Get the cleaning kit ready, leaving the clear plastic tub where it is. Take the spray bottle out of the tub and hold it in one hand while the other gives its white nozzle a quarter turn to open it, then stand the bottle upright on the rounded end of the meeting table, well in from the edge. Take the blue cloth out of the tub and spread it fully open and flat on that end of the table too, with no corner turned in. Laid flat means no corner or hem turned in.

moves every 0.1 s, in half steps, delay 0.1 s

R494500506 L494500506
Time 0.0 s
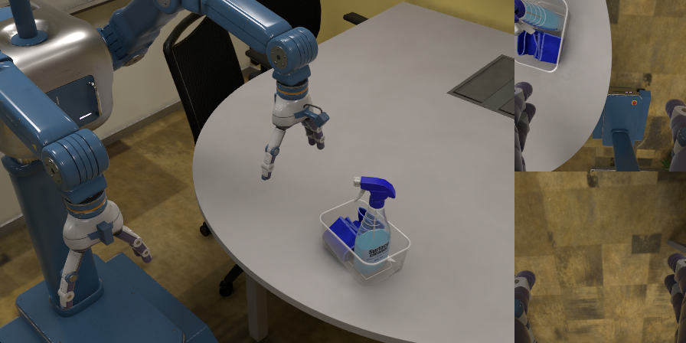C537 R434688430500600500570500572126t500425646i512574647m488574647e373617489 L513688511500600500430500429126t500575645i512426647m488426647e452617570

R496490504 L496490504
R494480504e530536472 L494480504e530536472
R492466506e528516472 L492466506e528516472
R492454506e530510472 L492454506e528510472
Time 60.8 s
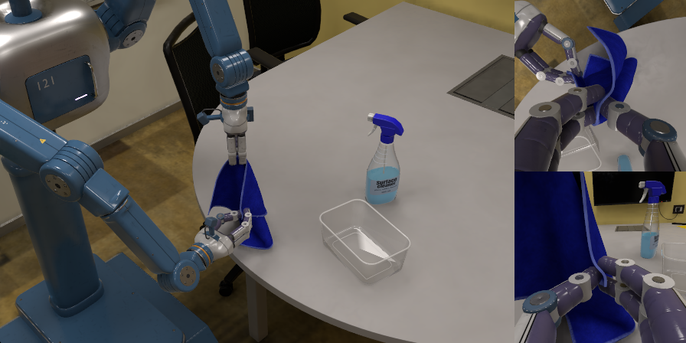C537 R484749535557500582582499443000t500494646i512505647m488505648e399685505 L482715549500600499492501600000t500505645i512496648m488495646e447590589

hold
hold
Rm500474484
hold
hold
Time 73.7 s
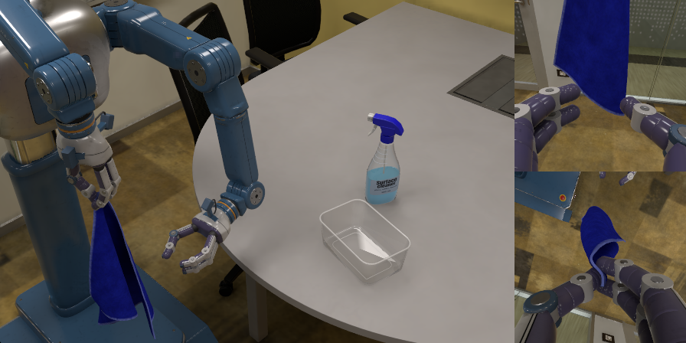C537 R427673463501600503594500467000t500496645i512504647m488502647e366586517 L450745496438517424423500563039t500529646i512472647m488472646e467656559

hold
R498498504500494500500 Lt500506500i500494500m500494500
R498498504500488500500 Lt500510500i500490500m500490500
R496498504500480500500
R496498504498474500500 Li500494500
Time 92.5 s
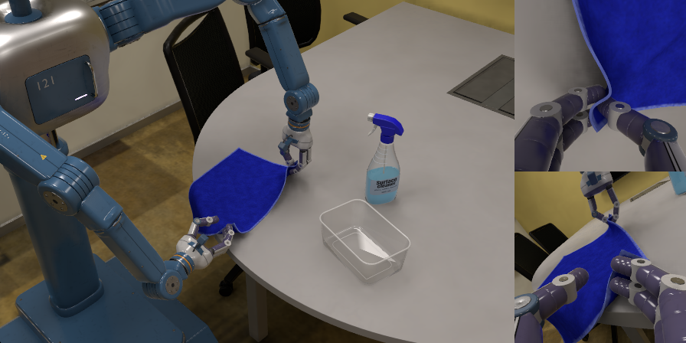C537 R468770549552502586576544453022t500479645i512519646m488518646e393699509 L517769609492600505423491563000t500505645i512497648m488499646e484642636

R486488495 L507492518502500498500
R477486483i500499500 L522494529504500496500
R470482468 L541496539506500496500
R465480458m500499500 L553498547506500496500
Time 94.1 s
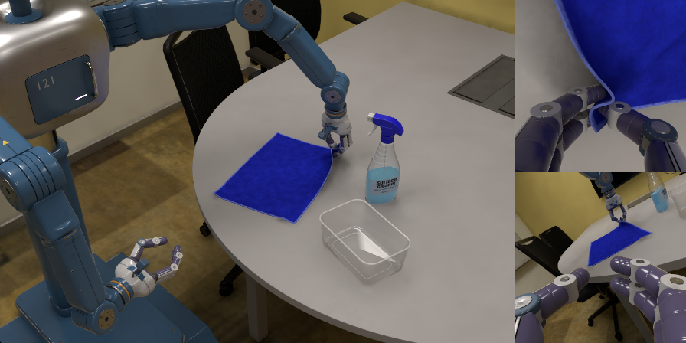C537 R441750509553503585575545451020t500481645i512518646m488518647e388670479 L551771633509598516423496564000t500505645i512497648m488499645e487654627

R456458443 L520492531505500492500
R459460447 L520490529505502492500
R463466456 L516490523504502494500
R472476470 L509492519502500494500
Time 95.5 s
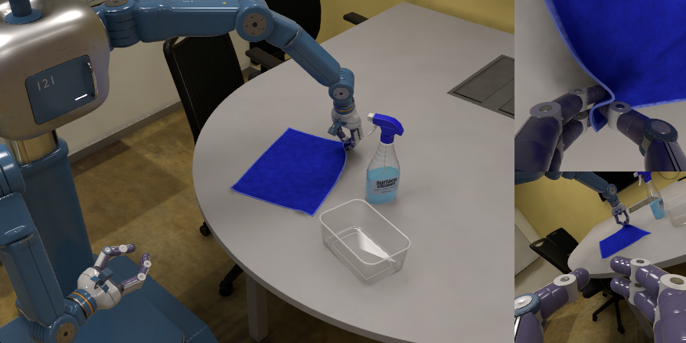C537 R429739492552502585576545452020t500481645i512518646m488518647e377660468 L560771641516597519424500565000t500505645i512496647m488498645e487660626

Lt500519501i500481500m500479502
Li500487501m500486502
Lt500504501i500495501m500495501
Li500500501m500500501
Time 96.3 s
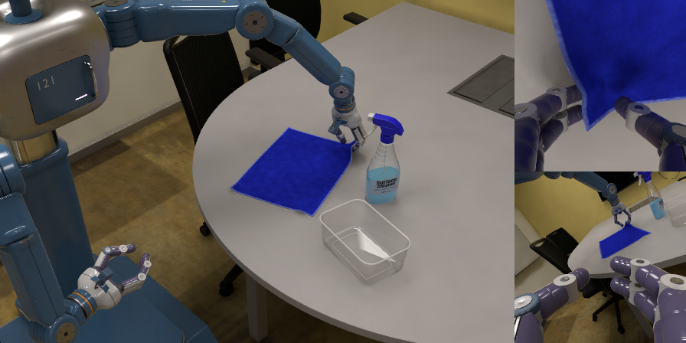C537 R429739492552502585576545452020t500481645i512518646m488518647e377660468 L560769640516597519424500565027t500523646i512479647m488478647e487658627

L488420499
L478412495502498502500
L468414496
L462422496
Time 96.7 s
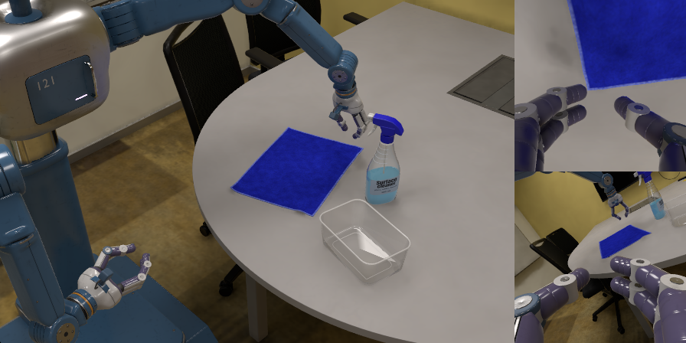C537 R429739492552502585576545452020t500481645i512518646m488518647e377660468 L560755638517597519424500565027t500523646i512479647m488479647e484646636

L464436498
L468452504
L474468506
L481482509
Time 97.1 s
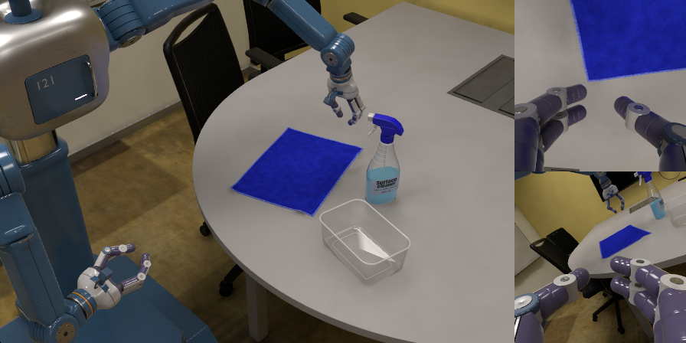C537 R428739492552502585576545452020t500481645i512518646m488518647e377660468 L555742636517597519424500565027t500523646i512479647m488479647e478640649

L485490511
hold
hold
hold
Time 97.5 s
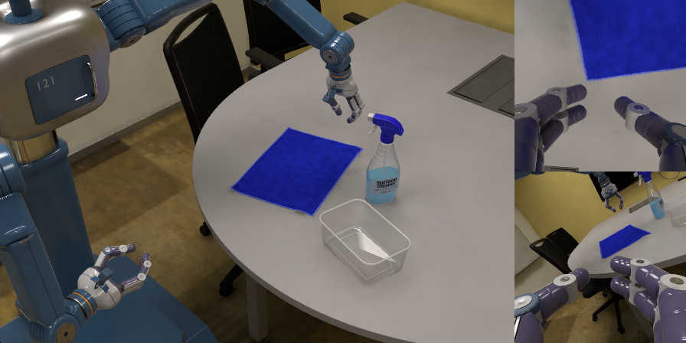C537 R429739492552502585576545452020t500481645i512518646m488518647e377660468 L555741635516597520424500565027t500523646i512479647m488479647e477640650

hold
hold
hold
hold
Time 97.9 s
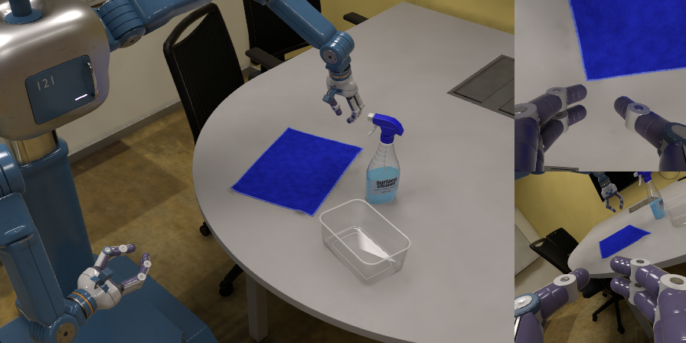C537 R429739492552502585576545452020t500481645i512518646m488518647e377660468 L555741635516597520424500565027t500523646i512479647m488479647e477640650

hold
hold
hold
hold
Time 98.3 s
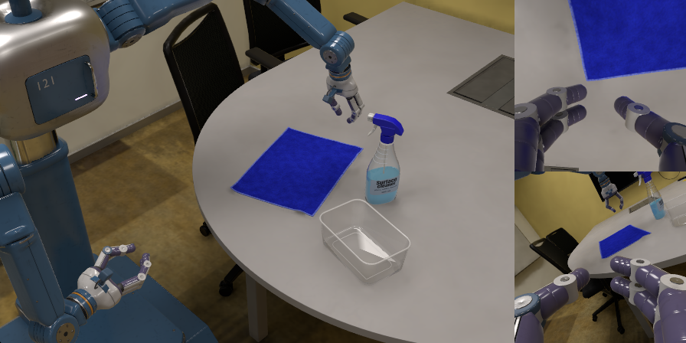C537 R429739492552502585576545452020t500481645i512518646m488518647e377660468 L555741635516597520424500565027t500523646i512479647m488479647e477640650

done
